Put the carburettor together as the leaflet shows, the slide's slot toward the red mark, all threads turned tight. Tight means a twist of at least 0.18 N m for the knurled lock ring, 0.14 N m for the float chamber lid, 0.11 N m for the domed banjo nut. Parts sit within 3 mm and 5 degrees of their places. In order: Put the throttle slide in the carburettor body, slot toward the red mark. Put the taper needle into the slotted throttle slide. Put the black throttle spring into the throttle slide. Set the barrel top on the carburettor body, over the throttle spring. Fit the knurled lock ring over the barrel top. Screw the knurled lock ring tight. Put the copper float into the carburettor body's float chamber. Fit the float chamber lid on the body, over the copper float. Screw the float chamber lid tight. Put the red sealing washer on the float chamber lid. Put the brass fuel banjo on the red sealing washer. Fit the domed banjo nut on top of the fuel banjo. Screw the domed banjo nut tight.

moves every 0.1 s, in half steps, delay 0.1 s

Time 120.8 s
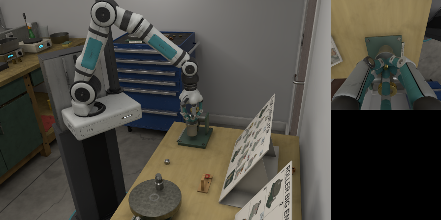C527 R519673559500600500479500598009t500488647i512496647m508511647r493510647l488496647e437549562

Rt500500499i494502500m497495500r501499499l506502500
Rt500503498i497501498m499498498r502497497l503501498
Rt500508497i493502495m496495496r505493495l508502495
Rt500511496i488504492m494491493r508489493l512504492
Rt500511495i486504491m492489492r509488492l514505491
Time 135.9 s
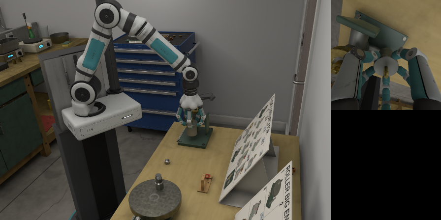C527 R519679559500600501423500436051t500467646i532489646m520527646r481527646l468490646e440551562

R496496500498524499500
R496496500500526500500i482507492r510484492l518504492
R498498499500526500500
R498498499500526500500
R497496501500516500500
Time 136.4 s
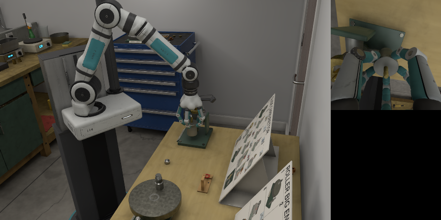C527 R519679559500600500411500454051t500467646i532489646m521526646r482528646l468491646e440551562

Ri482508492r509483492l518503492
hold
hold
Rm487486492l518502493
hold
hold
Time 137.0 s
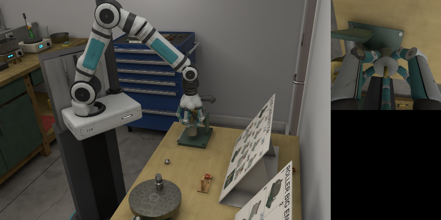C527 R519679559500600500409500458051t500467646i532489646m521526646r481527646l469490646e440551562

Rt500508498i491504497m493493497r505491497l509501497
Rt500501500i499500500m500499500r501500500l500501500
Rt500499500i501500500m501500500r500501500l499500500
Rm501500500
Rt500499499i500500499m500500499r499500499l500499499
Ri500500499m500501499l499499499
Rt500497500i502499500m501502500r498502500l497499500
Ri503499500m501503500
Ri502499500m501501500l499500500
Ri501500500m500501500r499501500l499500500
Rl499499501
Rm500501501r499501501
Rt500499500
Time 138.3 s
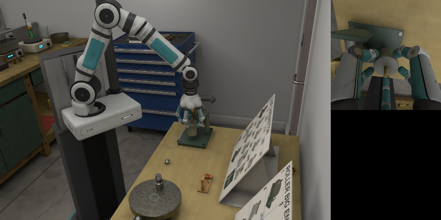C527 R519679559500600500409500458061t500462647i537488646m523531647r478532647l463488647e440551562

Rr499500500
hold
R498498499500496500500i501500501m500501500r499500500l499500500
R498498499500488500500
R496500498501478498500
R496500500501470498500
R497498501500468500500
